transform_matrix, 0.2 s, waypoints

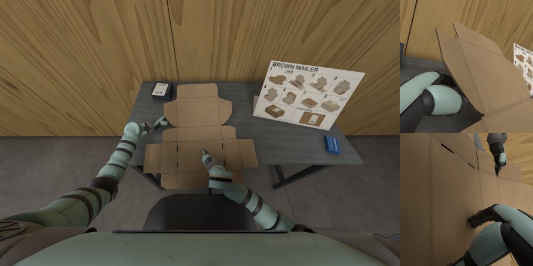R 337 -54 818, 33 -31 -89, 78 63 6, 81, tips 13 -10 103, 16 90 104, 3 90 105. L 522 124 863, -14 -92 -36, -97 20 -13, 0, tips 27 -66 79, 24 -89 104, 5 -34 54. Base. Head 0 53. Camera 96 0 1425, 56 0 -83, 0 -100 0
right matrix: -0.539 0.776 0.327 0.337 0.714 0.627 -0.312 -0.054 -0.447 0.065 -0.892 0.818; gripper: 0.081; thumb: 0.013 -0.010 0.103; index: 0.016 0.090 0.104; middle: 0.003 0.090 0.105
left matrix: -0.190 -0.971 -0.143 0.522 -0.327 0.200 -0.924 0.124 0.926 -0.129 -0.355 0.863; gripper: 0.000; thumb: 0.027 -0.066 0.079; index: 0.024 -0.089 0.104; middle: 0.005 -0.034 0.054
base: 0.000 0.000 0.000
head: 0.001 0.920

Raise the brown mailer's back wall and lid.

right matrix: -0.604 0.778 0.174 0.342 0.679 0.616 -0.398 -0.054 -0.417 -0.122 -0.900 0.811; index: 0.019 0.088 0.105; middle: 0.004 0.089 0.105
left matrix: -0.260 -0.955 -0.144 0.520 -0.259 0.212 -0.942 0.126 0.930 -0.208 -0.302 0.868; index: 0.024 -0.093 0.102
base: 0.000 0.000 0.001
head: 0.000 0.923
